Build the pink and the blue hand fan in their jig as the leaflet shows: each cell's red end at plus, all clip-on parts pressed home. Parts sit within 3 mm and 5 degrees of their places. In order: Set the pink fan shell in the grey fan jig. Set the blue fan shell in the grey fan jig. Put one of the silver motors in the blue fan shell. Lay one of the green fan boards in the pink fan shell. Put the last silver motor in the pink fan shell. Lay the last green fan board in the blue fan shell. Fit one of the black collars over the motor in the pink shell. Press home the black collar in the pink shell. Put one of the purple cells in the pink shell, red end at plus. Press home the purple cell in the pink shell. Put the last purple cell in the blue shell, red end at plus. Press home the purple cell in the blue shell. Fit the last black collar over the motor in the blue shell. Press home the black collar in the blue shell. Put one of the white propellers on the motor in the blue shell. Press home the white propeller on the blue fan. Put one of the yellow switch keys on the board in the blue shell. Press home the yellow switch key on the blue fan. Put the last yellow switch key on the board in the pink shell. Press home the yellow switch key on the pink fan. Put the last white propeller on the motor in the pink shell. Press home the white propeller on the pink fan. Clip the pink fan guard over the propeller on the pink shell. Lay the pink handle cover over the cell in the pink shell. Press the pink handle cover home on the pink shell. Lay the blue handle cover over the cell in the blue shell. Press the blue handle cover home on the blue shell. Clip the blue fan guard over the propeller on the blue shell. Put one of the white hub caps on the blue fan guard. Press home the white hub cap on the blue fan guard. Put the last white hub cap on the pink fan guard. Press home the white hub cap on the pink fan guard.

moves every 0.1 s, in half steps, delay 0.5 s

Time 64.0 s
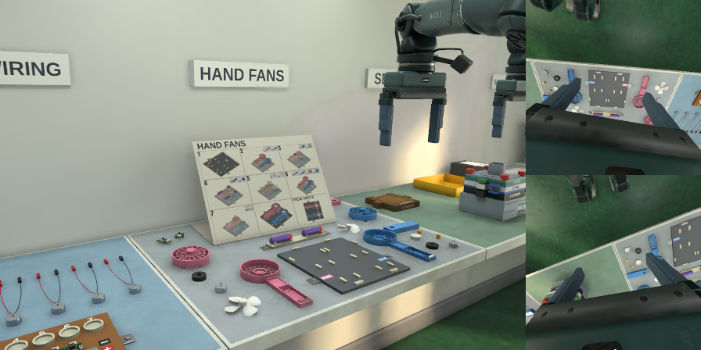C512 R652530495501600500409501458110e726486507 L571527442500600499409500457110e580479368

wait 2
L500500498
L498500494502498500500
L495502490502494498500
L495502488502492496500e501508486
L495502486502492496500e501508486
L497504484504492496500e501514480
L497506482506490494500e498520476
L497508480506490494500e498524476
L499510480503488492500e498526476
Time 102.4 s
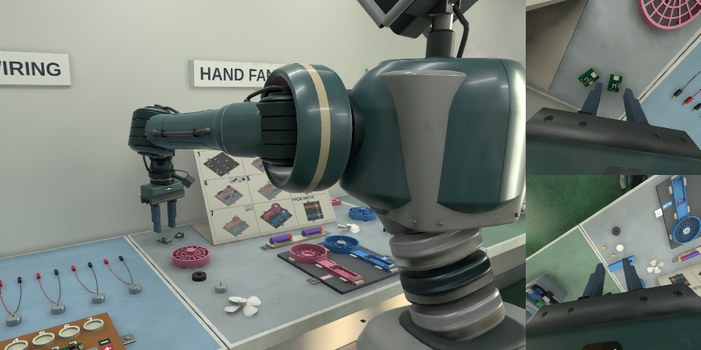C512 R618551515500600499405500469032e681506476 L435598513500600500439500421039e451522443

L500504500
hold
hold
hold
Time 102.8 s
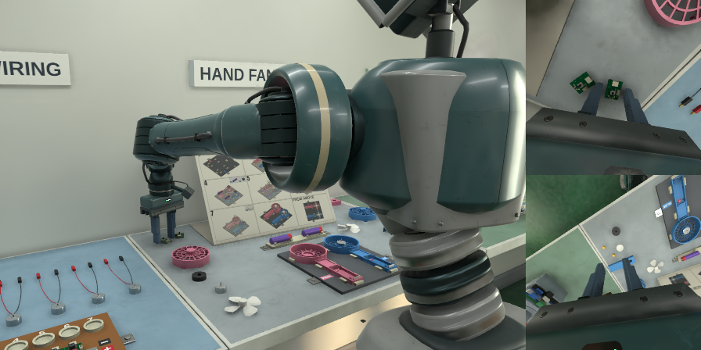C512 R618551515500600499405500469032e681506476 L434606512500600499440500420039e452527444

hold
L500504500500500500482
hold
hold
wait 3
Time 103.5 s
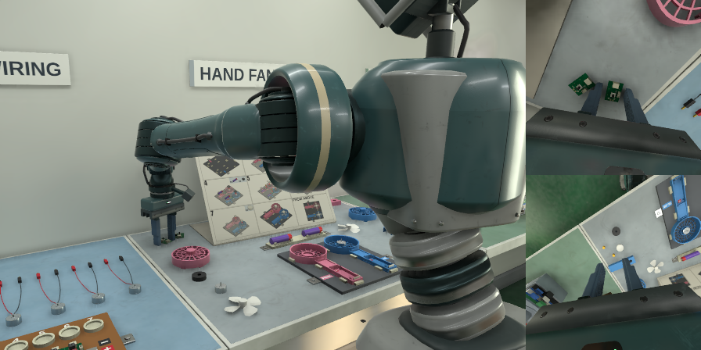C512 R618551515500600499405500469032e681506476 L434607512500600500440500420039e452527444

L502494502
L504476500
L515456489500502500500
L538446471500504500500
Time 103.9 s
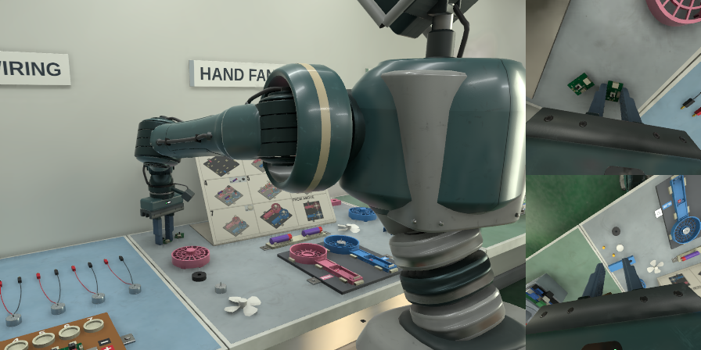C512 R618551515500600499405500469032e681506476 L434607512500600499440499420024e452527444

L561452457500506500500e458454447
L574468446500508500500e464460452
L582482440498508500500
L584492440498508498500
L586498442498510498500
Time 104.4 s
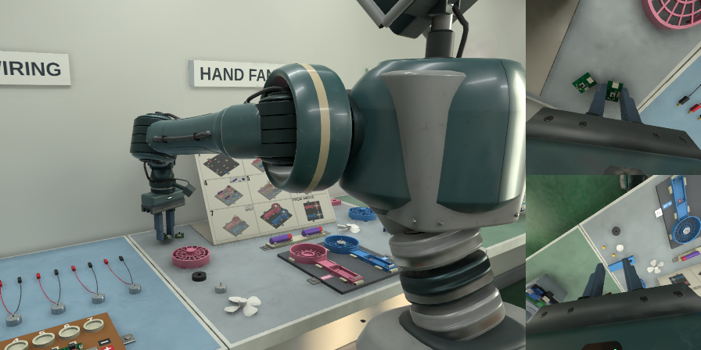C512 R618551515500600499405500469032e681506476 L436602512500600500440500420024e450524442

L588500443500510500500
L588500447500510500500
L591502449498512500500
L593502453498512500500e505496514
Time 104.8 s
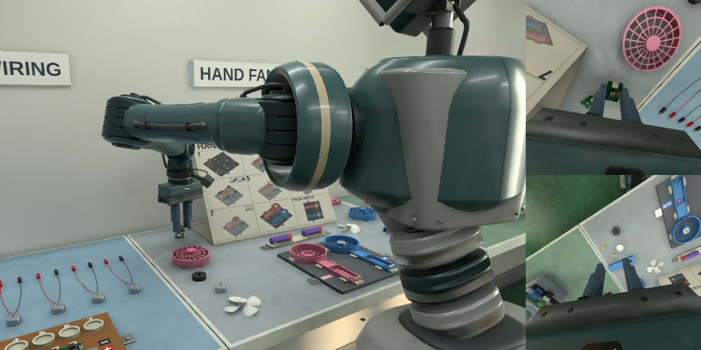C512 R618551515500600499405500469032e682505476 L451594501499600500436500424024e442516431

L595502459500510500500e510496523
L598500463500510498500e516500533
L600500467500512498500e525498542
L600500473500512500500
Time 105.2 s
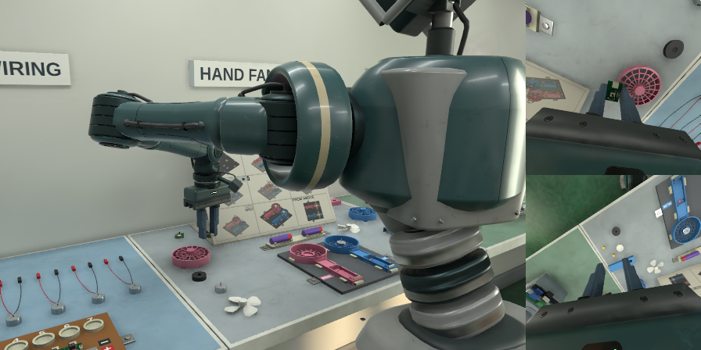C512 R618551515500600499405500469032e682505476 L470594490499600500430500428024e440515425

L601500477500510500500
L601500479500508500500
L601502481500508498500
L599502483500508498500
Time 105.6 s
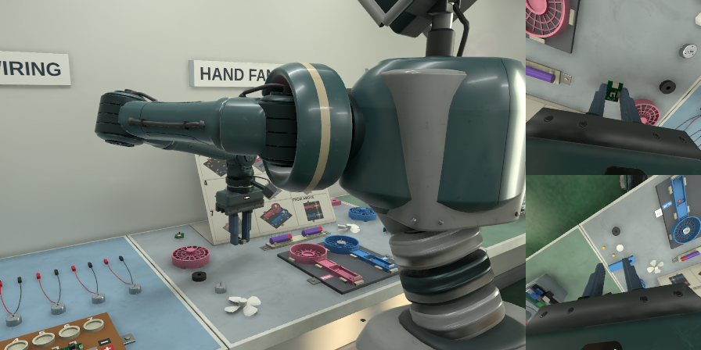C512 R618551515500600499405500469032e682506476 L491594481499600500425500434024e442515430

L595506485500508500500e565508561
L583508486e564506553
L567510489500502500500
L544510493500502498500
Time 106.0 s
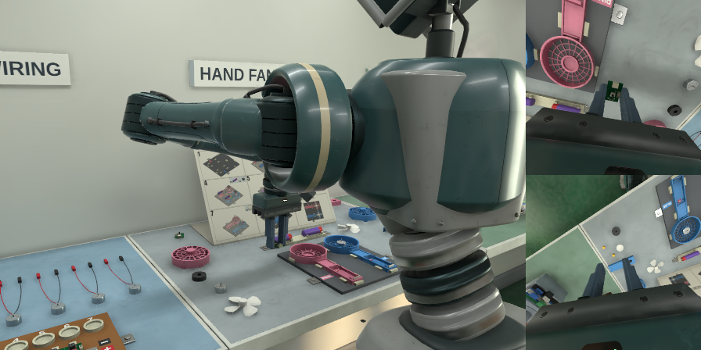C512 R618551515500600499405500469032e681506476 L513594476499600500420499440024e450516443

L526512496
L512508499
L504504500
hold
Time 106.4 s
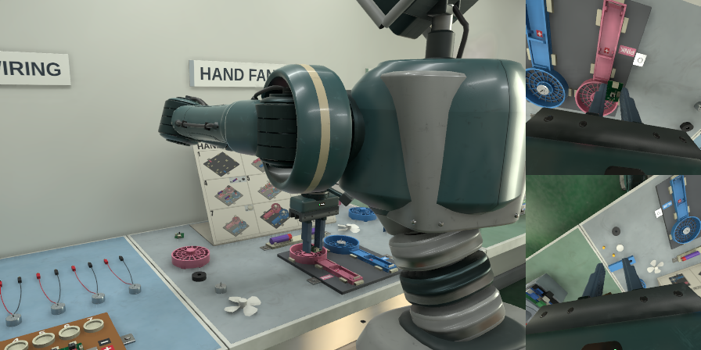C512 R618551515500600499405500469032e681506476 L533595473499600500417499445024e464518456

L500502500
hold
hold
hold
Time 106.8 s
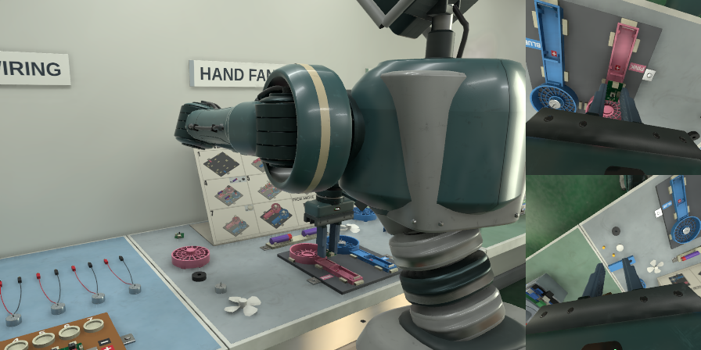C512 R618551515500600499405500469032e681506476 L540597472500600500416500445024e469521459

L500504498
L502510496498498500500
L502518496
L500520498
L500516500
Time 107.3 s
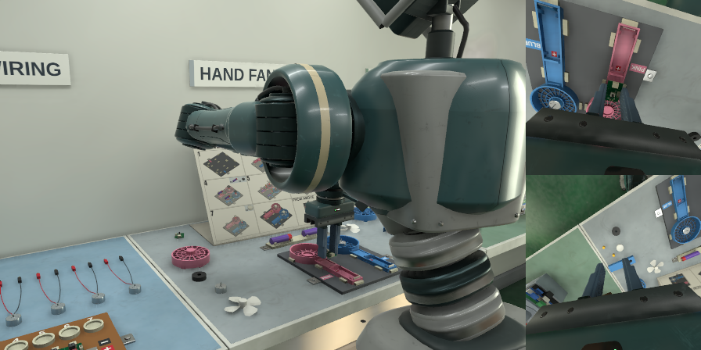C512 R618551515500600499405500469032e681506476 L540597472500600500416500445024e469521460

L500510502
hold
L500502500
hold
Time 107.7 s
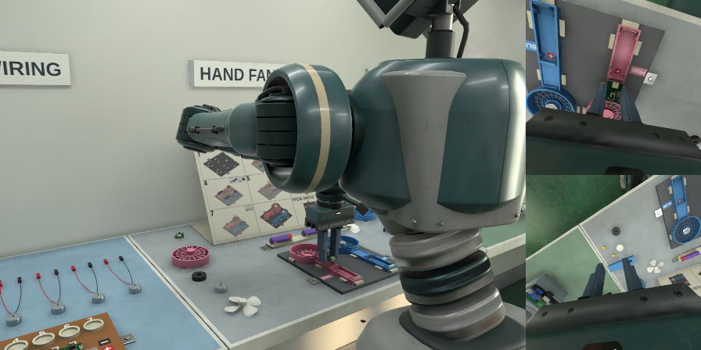C512 R618551515500600499405500469032e681506476 L540600471500600499417500445024e469522460

hold
hold
L498500500
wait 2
L500502500
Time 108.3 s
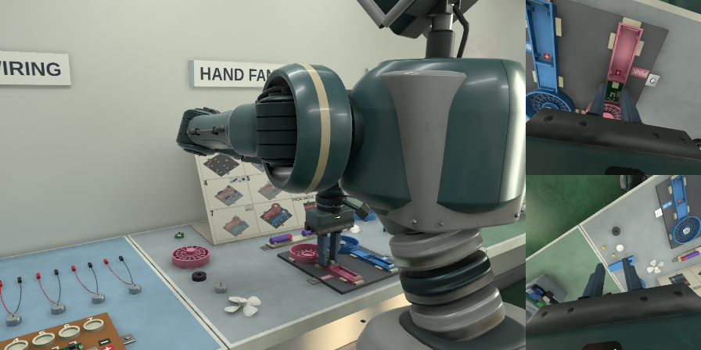C512 R618551515500600499405500469032e681506476 L540602471500600499417500445024e470524460

hold
hold
hold
hold
hold
L500502500500500498516
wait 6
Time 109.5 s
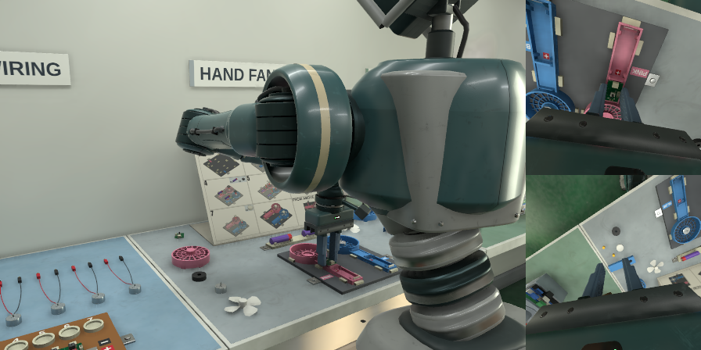C512 R618551515500600499405500469032e681506476 L540602471501600499417500445024e469524459

hold
L500488500
L498468498
L479456491500492500500
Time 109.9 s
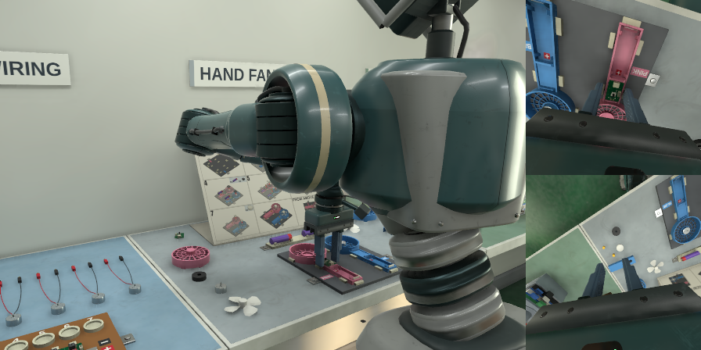C512 R618551515500600499405500469032e681506476 L540602472501600499417500445038e469524459

L446458478500482502500
L419468466500472502500e426468445
L405480459500464500500
L399490457500458500500
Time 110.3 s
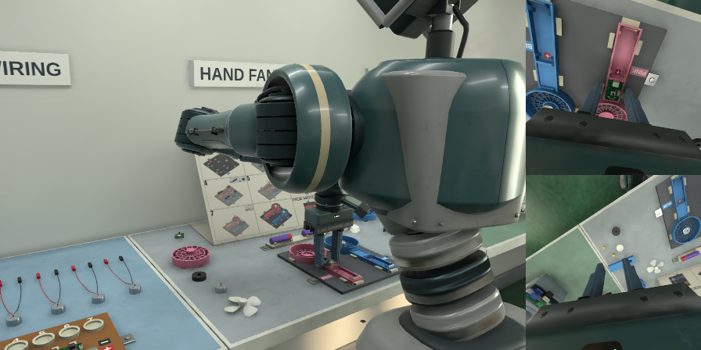C512 R618551515500600499405500469032e681506476 L540600471501600499417500445040e469524459

L397496457500454500500
L399500457500454500500
L398500455500454502500e437494376
L399502457498458502500e450496371
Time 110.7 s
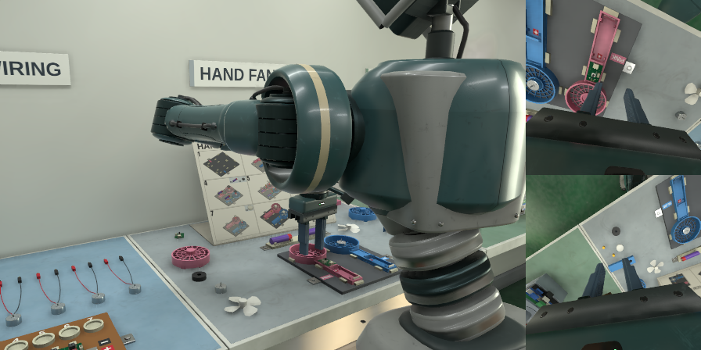C512 R618551515500600499405500469032e681506476 L527592466500600500426500432040e459518452

L405504461498464500500e465498374
L417510464498472500500
L434510471500480502500
L455510481500490502500
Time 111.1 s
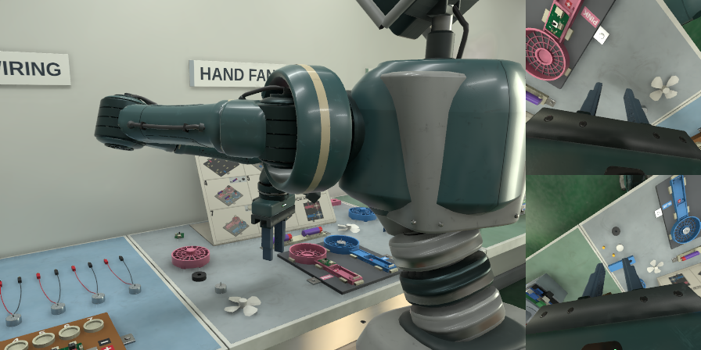C512 R618551515500600499405500469032e681506476 L505591456501600500453501412040e441517429

L473512490
L486510497
L494504498
L498502500500498500500
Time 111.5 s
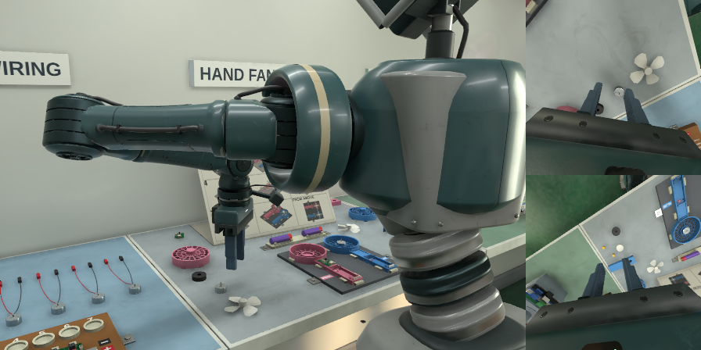C512 R618551515500600499405500469032e681506476 L488592448501600500475500403040e433516401

hold
L500500500
hold
hold
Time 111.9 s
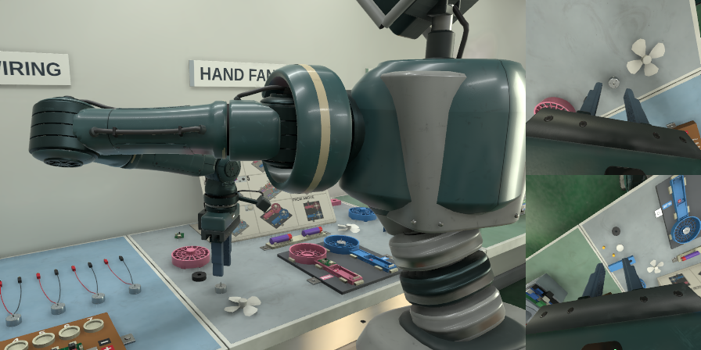C512 R618551515500600499405500469032e681506476 L481594445500600500479500402040e433517392

L500512500
L498524498
L498534498
L500540500
L500534502
L500522500
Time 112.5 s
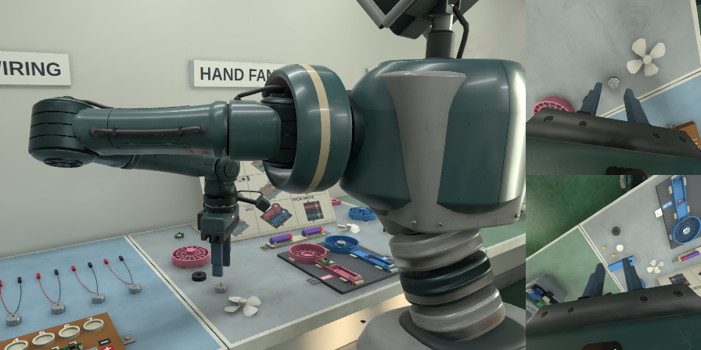C512 R618551515500600499405500469032e681506476 L481594445500600500480500402040e433517392

L500512498
hold
hold
hold
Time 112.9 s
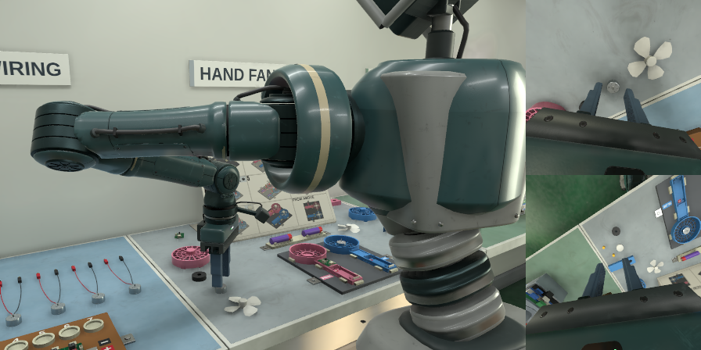C512 R618551515500600499405500469032e681506476 L481601445500600500480500402040e433519394

hold
L500500500500500500480
hold
hold
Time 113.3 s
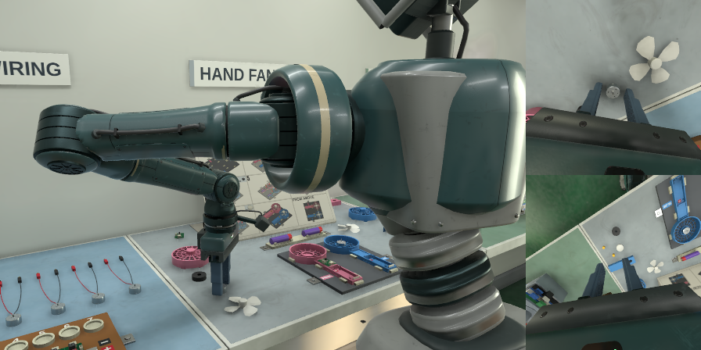C512 R618551515500600499405500469032e681506476 L481604445500600500480500402040e433520395

hold
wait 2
L502490502500502500496
L504470504
L519454517500506500500
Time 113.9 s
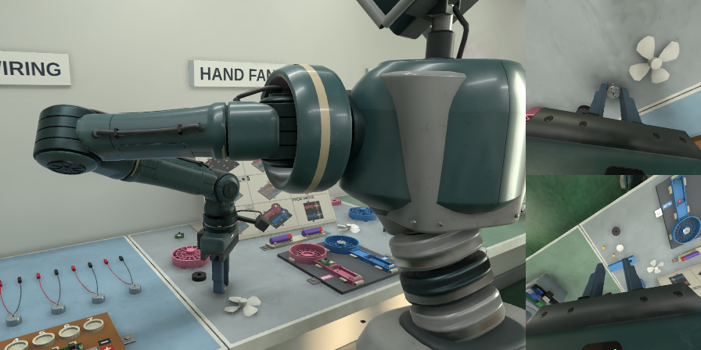C512 R618551515500600499405500469032e681506476 L481604445500600500480500402024e433520395

L545452535500514500500e505480566
L568460553500520500500e514482605
L581472564500524500500e525488626
L585486568500528500500e538494630
L587494568500530500500
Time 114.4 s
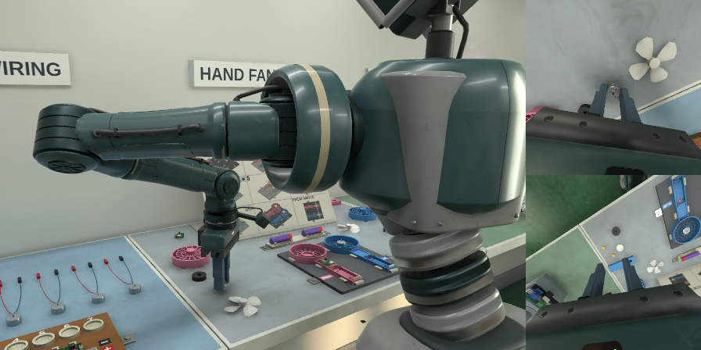C512 R618551515500600499405500469032e681506476 L481602445500600500479500402023e433519395

L587498568500530500500
L587500568500530500500
L585502568502528498500e571504591
L583504564502524498500e572502579
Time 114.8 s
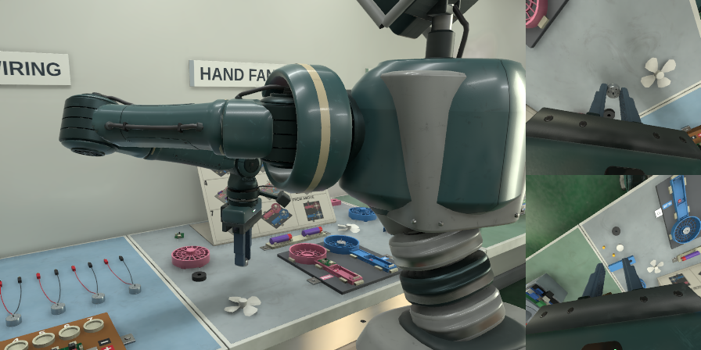C512 R618552515500600499405500469032e681506476 L494593456500600500466500406023e436516414

L572506557502518500500
L558510546500512500500
L538512531500508500500
L519510517
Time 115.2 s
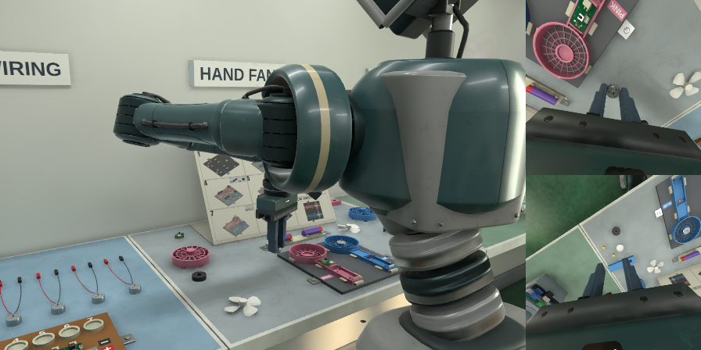C512 R618551515500600499405500469032e681506476 L512592471499600499446499416023e448516440

L509508507
L504504504
hold
L500500500
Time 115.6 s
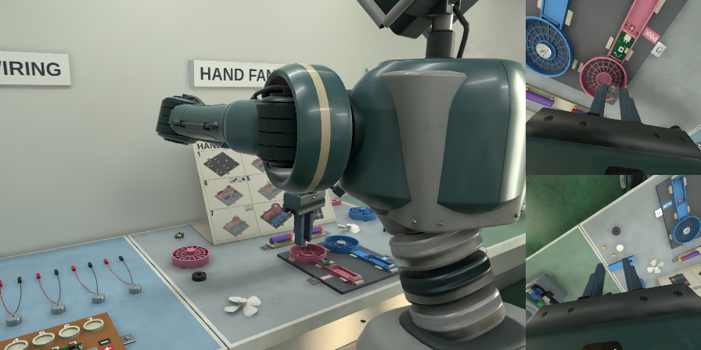C512 R618551515500600499405500469032e681506476 L528594484499600499435499424023e462518455

hold
hold
hold
L498508500500500498500
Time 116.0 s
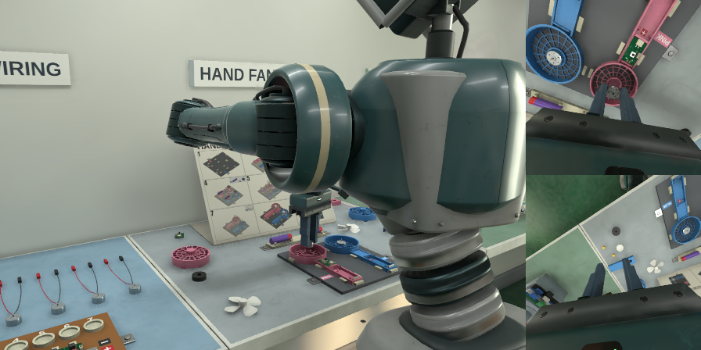C512 R618551515500600499405500469032e681506476 L530596486500600500433499426023e465519457

L496514498
L496520498
L498522500
L500520500
L500514500
L500508500
L500506500
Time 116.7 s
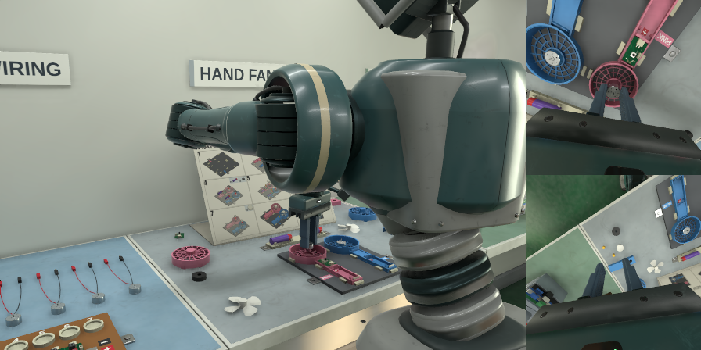C512 R618551515500600499405500469032e681506476 L530597486500600500433500425023e465520457

hold
hold
L500500500500500500527
hold
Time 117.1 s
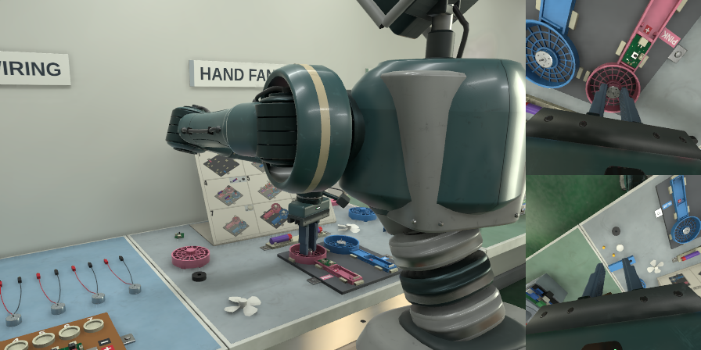C512 R618551515500600499405500469032e681506476 L530601486500600500433500425023e465523457

hold
hold
hold
hold
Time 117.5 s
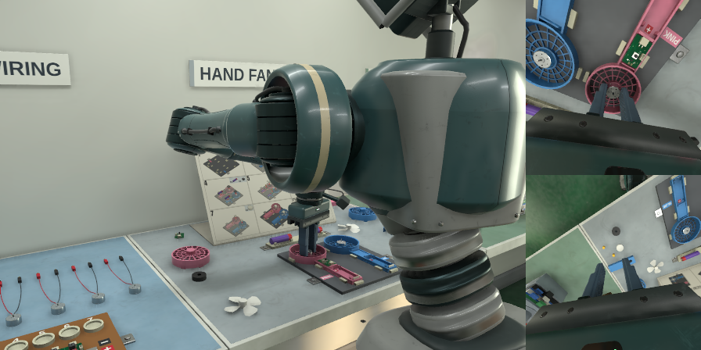C512 R618551515500600499405500469032e681506476 L530602486500600500433500425023e465523457

L500498500
L500480500
L492462501500502500500
L460462503502506500500e468470478
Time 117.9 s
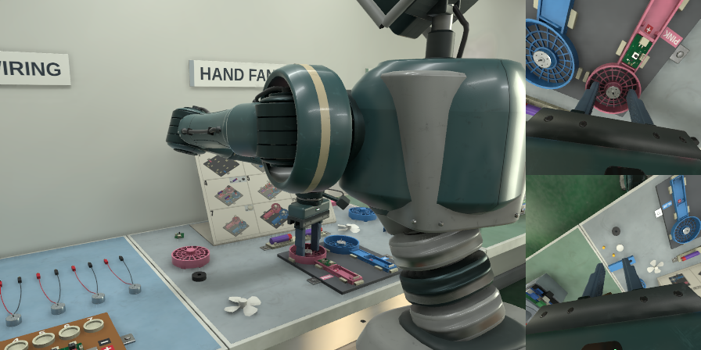C512 R618551515500600499405500469032e681506476 L530602486500600500433500425050e465523457

L424472504500510500500e445468458
L400484505500512500500
L392490508500516502500
L392496506500518502500
L390498508500520502500
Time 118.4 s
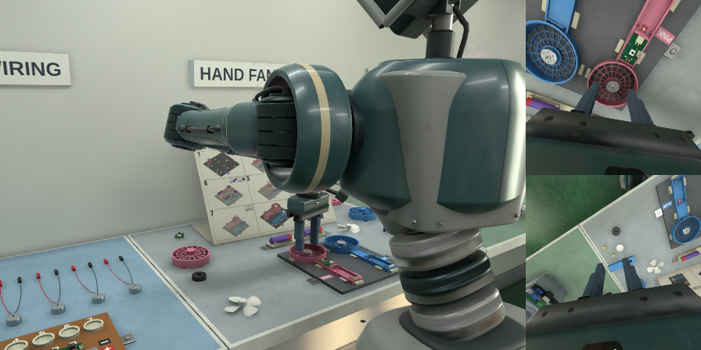C512 R618551515500600499405500469032e681506476 L528597486500600500432500426050e464521456

L390500508502522502500e457492439
L392500508502522502500e466490444
L390500510500524502500e472492450
L393500512500524502500
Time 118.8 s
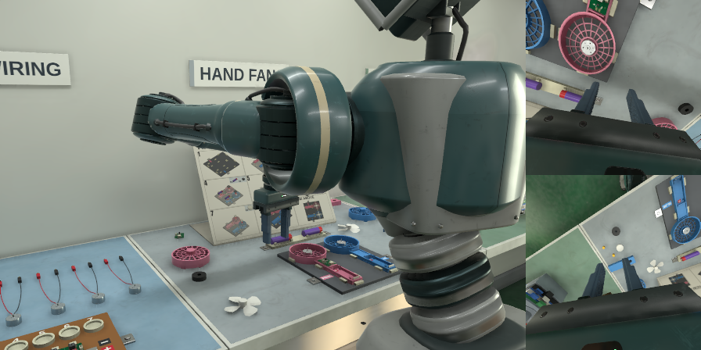C512 R618551515500600499405500469032e681507476 L510594487500600501426501432050e452516445

L393500518502524502500
L396500526502524502500
L398500538502524502500
L403500547502522502500
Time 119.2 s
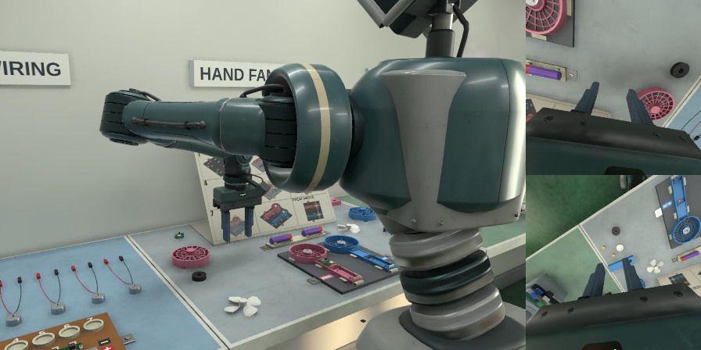C512 R618551515500600499405500469032e681506476 L483594488499600502416500446050e442515431

L416500562502520502500e517506539
L429500577500520502500e530506558
L446500586500518502500e544512575
L458504589502514502500e554518582
